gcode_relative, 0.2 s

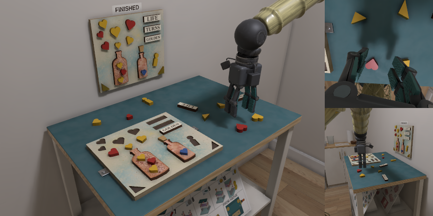R 524 -128 63, 1 1 -100, -35 -94 -1, 58. Base. Camera 157 582 477, 63 -62 -47, -71 -70 -2

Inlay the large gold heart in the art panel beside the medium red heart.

G91 G1 X-20.1 Y-37.7 Z-2.2 A0.1 B-0.1 C-10.3 S57.5
